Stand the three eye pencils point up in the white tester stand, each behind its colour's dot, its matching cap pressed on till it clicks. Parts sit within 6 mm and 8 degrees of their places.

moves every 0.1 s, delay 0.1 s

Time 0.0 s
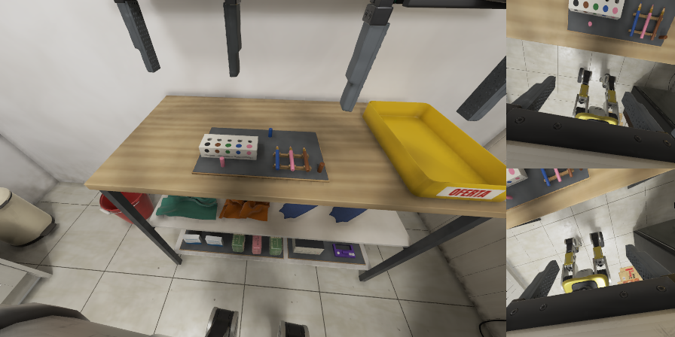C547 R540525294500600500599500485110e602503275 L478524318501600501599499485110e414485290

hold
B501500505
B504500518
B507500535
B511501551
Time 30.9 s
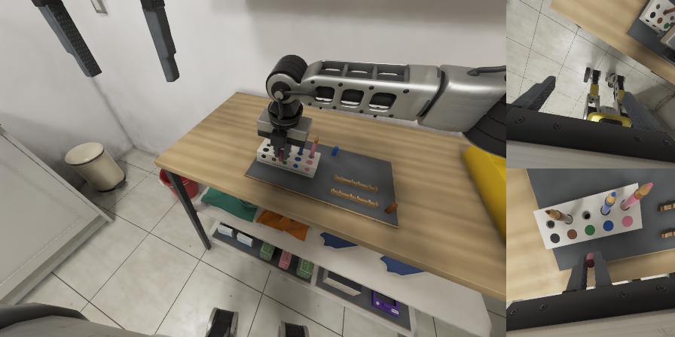C547 R520579341509598519591500460013e579522294 L458524315501600501599499485110e397492282

R538468514
R544481516
R541490514
R532495511
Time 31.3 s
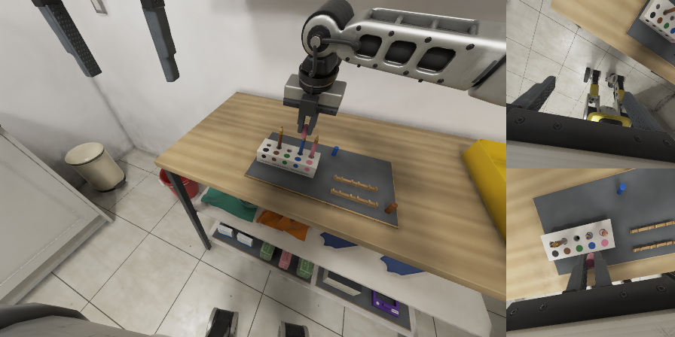C547 R537567347509598519591500459013e588519290 L458524315501600501599499485110e397492282

R518498506
hold
hold
hold
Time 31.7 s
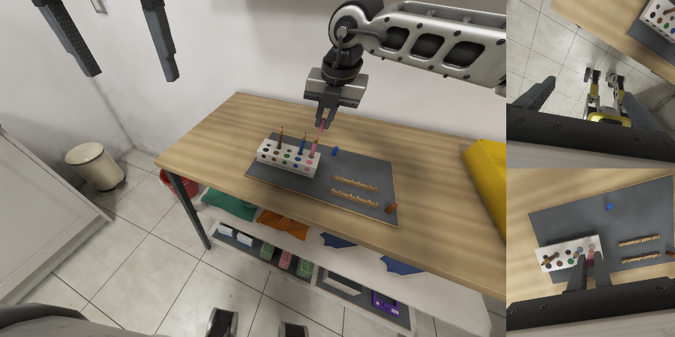C547 R544566349509598519591500459013e590519289 L458524315501600501599499485110e397492282

R499506500
R499512500
R500516500
R500516500
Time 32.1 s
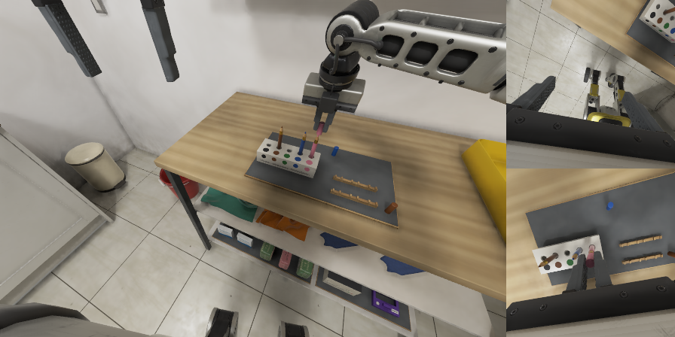C547 R543570349509598519591499459013e590521289 L458524315501600501599499485110e397492282

R500514500
R500513500
R500513500
R500511500
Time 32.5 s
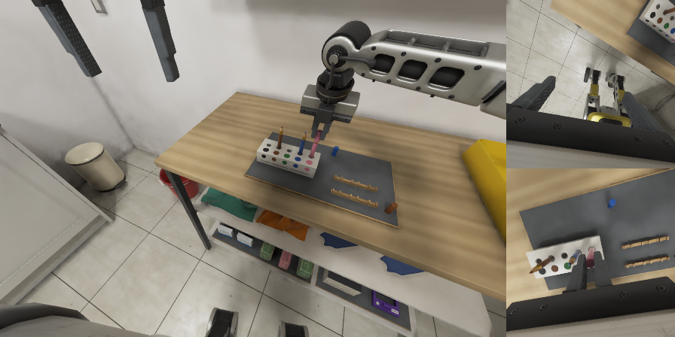C547 R543576350509598519591500459013e590523289 L458524315501600501599499485110e397492282

R500507499
hold
R501507500
hold
R501506500
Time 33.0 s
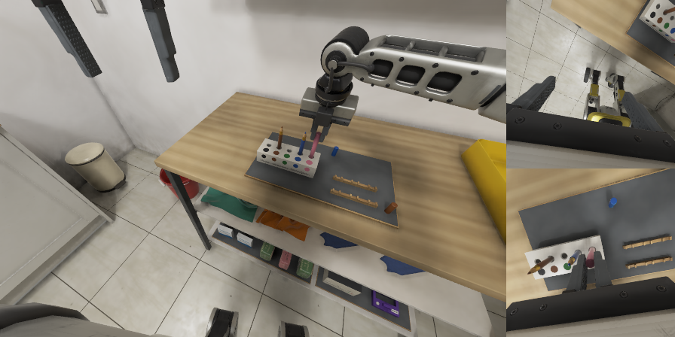C547 R543576350509598520591500459013e591524289 L458524315501600501599499485110e398492282

R501501500
R501496500
R501495500
R500496500
hold
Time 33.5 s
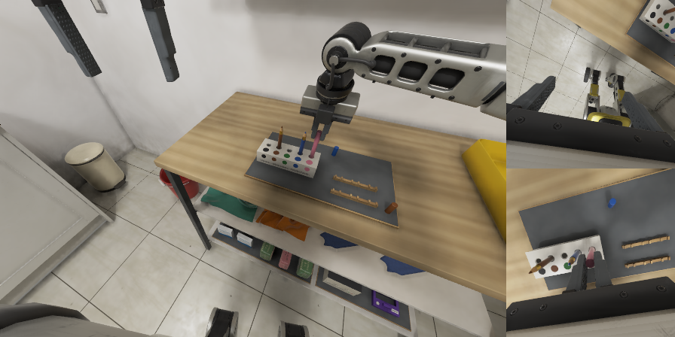C547 R543575349509598519591500459013e591523289 L458524315501600501599499485110e397492282

hold
R500503500
R500505500500501500514
R500505500500501500510
hold
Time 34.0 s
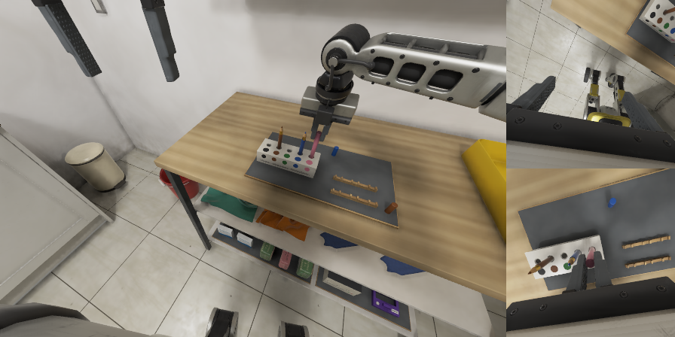C547 R543576349509598519591500459026e590524289 L458524315501600501599499485110e397492282

R500500500
R500497500
R500486498
R501475497
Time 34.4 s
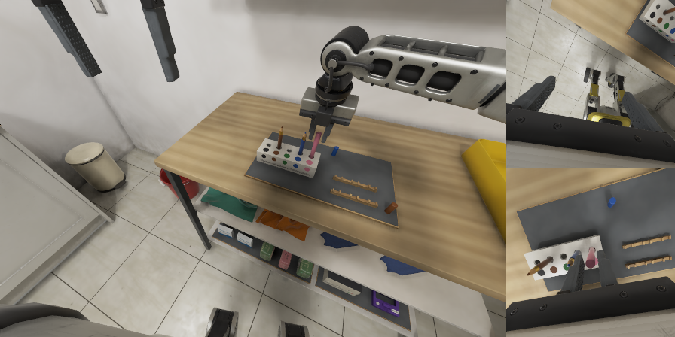C547 R543575349509598519591500459023e590523289 L458524315501600501599499485110e397492282

R510473501
R521481507500500500513
R528502514
R529523518
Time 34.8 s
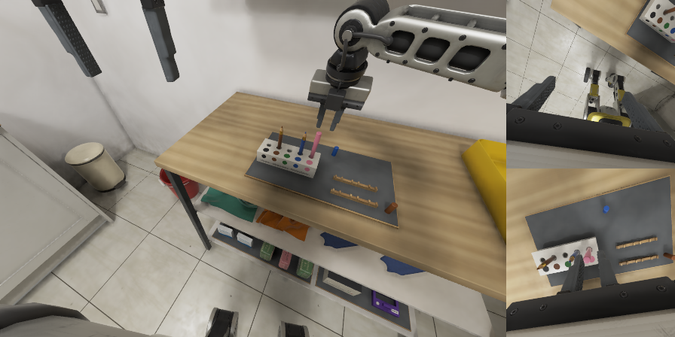C547 R549566351509598519591500459036e593520287 L458524315501600501599499485110e397492282

R528534519
R527535519
R526535517
R523534516
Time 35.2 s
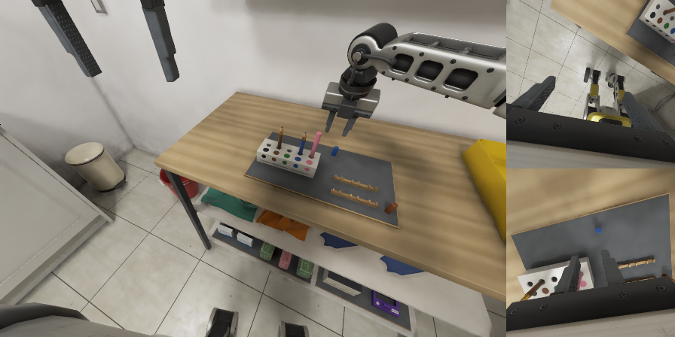C547 R561580359509598519591500459036e594528287 L458524315501600501599499485110e397492282

R517529512
R511523508
R506513503
hold
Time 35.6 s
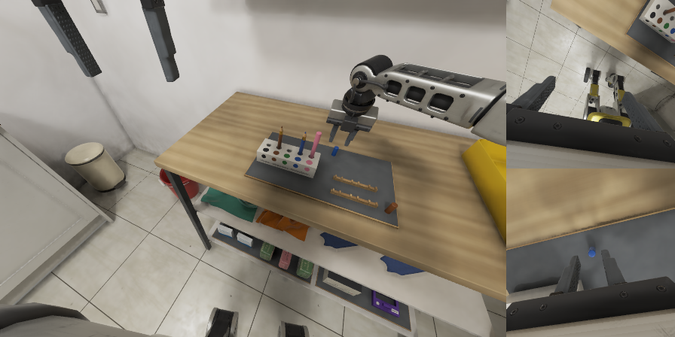C547 R568592364509598519591500459036e593533288 L458524315501600501599499485110e397492282

R500500500
hold
R499501500
R499509500
R499517500
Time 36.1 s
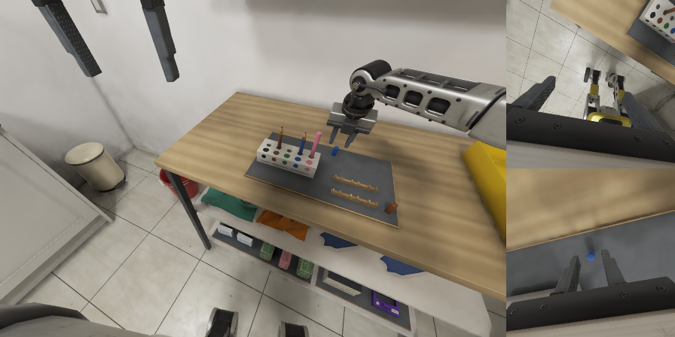C547 R568592364509598519591500459036e593533288 L458524315501600501599499485110e397492282

R500519501
R500515501
R499509500
R499503499500499500500
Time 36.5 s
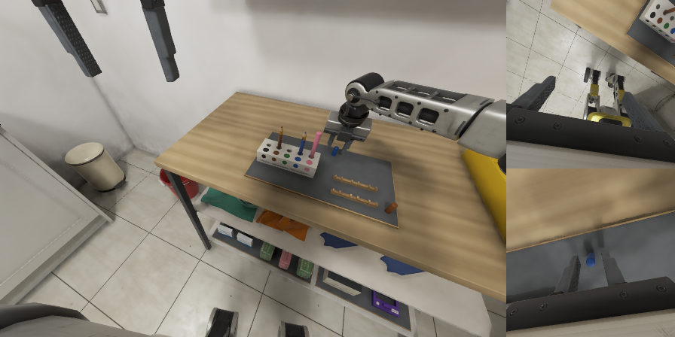C547 R568600364509598519591500459036e592536288 L458524315501600501599499485110e397492282

R500500500
R501499500500500500464
hold
hold
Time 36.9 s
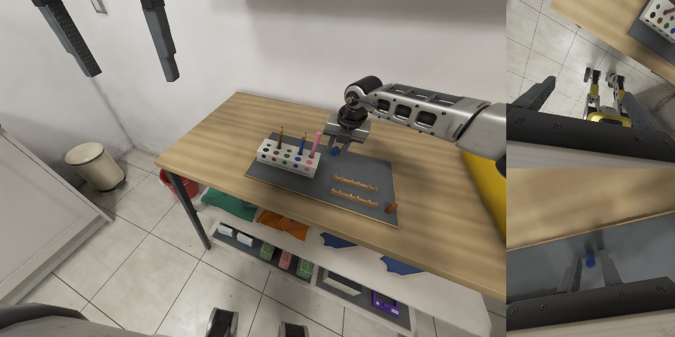C547 R568600364509598519591500459013e592536288 L458524315501600501599499485110e397492282

R500500500
R500498500
R499485500
R498470500
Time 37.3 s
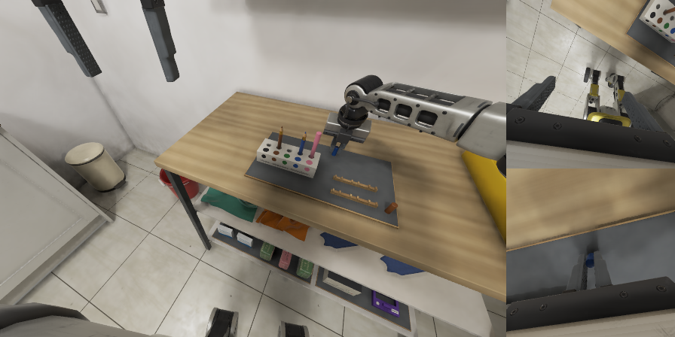C547 R568597364509598519591500459013e592535288 L458524315501600501599499485110e397492282

R495458499
R491453497
R485453495
R477457492
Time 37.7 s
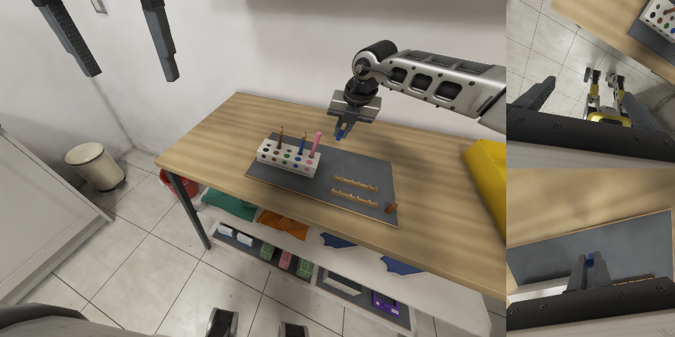C547 R564578363509598519591500459013e592526288 L458524315501600501599499485110e397492282

R467465489
R460474487
R456483486
R457490486
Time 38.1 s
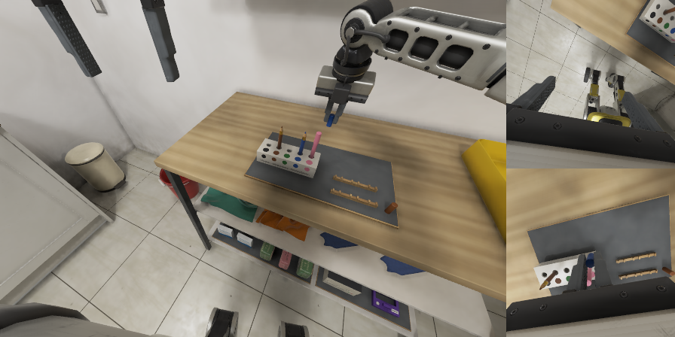C547 R548566357509598519591500459013e587520290 L458524315501600501599499485110e397492282

R463497489
R473502491
R486503495
R496501499
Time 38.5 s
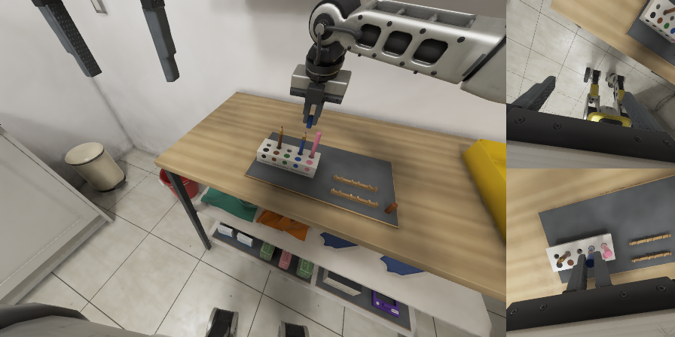C547 R536566353509598519591500459013e582519292 L458524315501600501599499485110e397492282

hold
hold
R499506500
R499512500
R499515500
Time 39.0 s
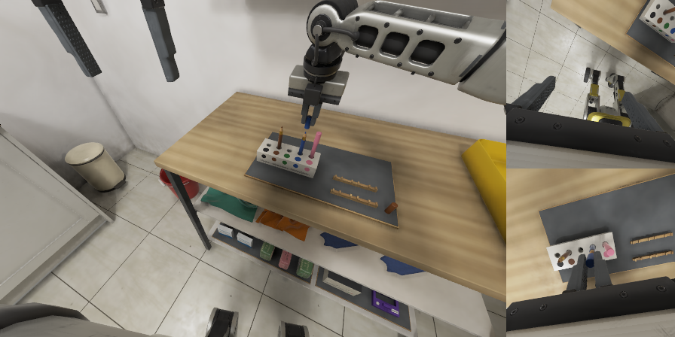C547 R535567353509598519591500459013e582520293 L458524315501600501599499485110e397492282

R500515500
R500514500
R500513500
R500512500
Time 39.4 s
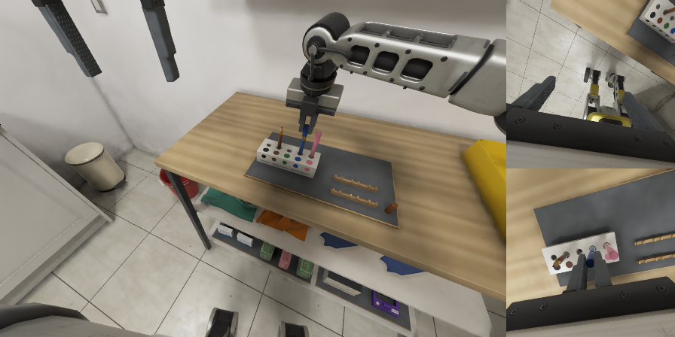C547 R535574353509598519591500459013e582523293 L458524315501600501599499485110e397492282

R500512500
hold
R501507500
R501507500
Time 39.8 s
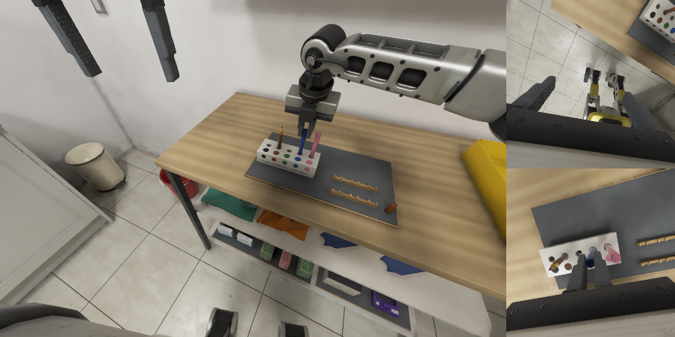C547 R535576353509598520591500459013e582524293 L458524315501600501599499485110e397492282

hold
R501506500
R501501500
R500496500
R500495500
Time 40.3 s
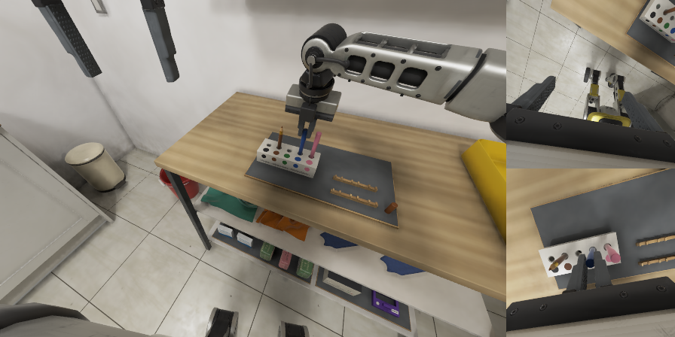C547 R535575353509598519591500459013e582524293 L458524315501600500599499485110e397492282

hold
hold
hold
R500502500
R500505500500500500514
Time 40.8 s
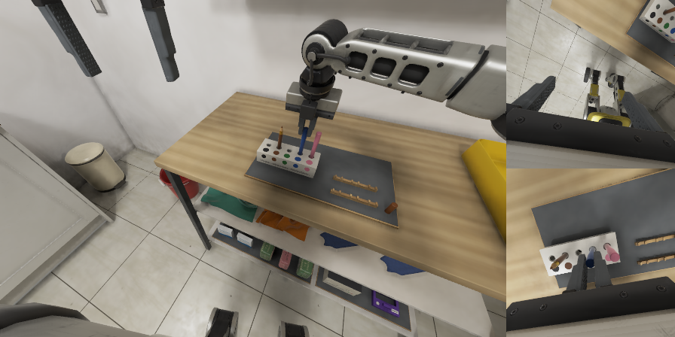C547 R535574353509598519591500459013e582524293 L458524315501600501599499485110e397492282

R501505500500500500510
hold
hold
R500498500
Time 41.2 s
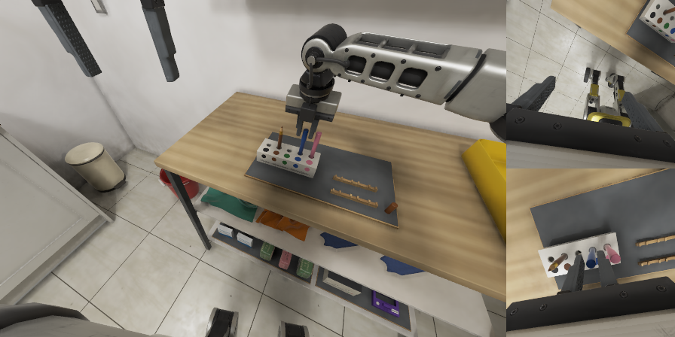C547 R535576353509598519591500459023e583524293 L458524315501600501599499485110e397492282

R501486499500503501500
R502473498500507502500
R505467495500513503500
R509469491499517504513
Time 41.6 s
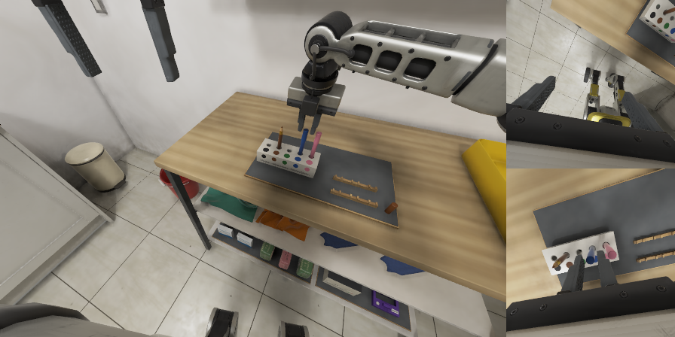C547 R536568352508598518588502453023e583520292 L458524315501600501599499485110e397492282

R516475486499518504500
R521483482499518504500e522489486
R524493479499518504500
R526502477498518504500
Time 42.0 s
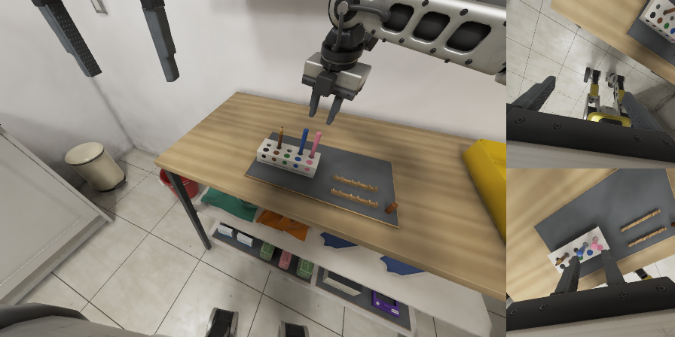C547 R543558346506599516572506431036e592515287 L458524315501600500599499485110e398492282

R526508478498518504500
R525512479499518503500
R524515479498518503500
R523517479498519503500
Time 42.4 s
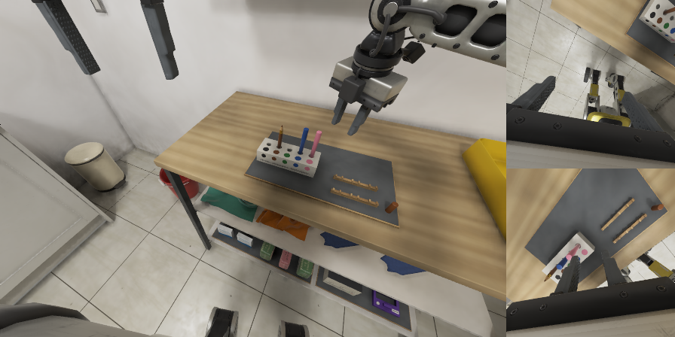C547 R554562337505599512550508414036e604518279 L458523315501600501599499485110e398492282

R523518480498519503500
R523519481498518503500
R522519481498518503500
R522519480498518502500
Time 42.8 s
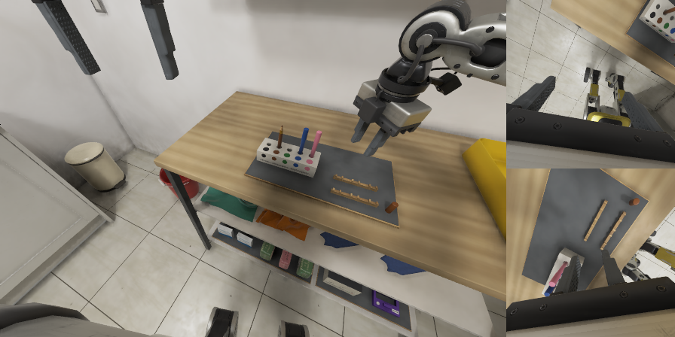C547 R564570328503600508524507403036e613523270 L458524315501600501599499485110e398492282

R522519480498518502500
R522520481498518502500
R522520481498518502500
R522520481498518502500
